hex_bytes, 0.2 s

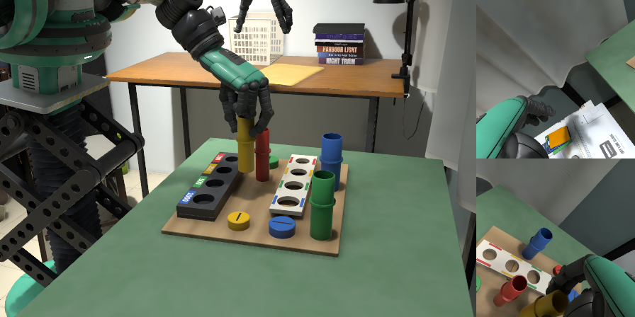R 6 248 710, 0 100 0, 91 0 -41, 21, tips 15 28 124, 24 64 125, 6 63 125, -10 40 61, -21 40 56. L 53 138 1107, 0 100 0, -96 0 26, 96, tips 15 12 123, 21 -106 124, 4 -106 125, -13 -107 122, -28 -104 102. Camera 378, -1 40 92, 100 3 0

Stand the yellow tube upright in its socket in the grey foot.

88A6A8759815808800EEB80080080080080080080080080080180D7E37FA7F67F3800800800800800800000800800800800800800800800800800800800800800800
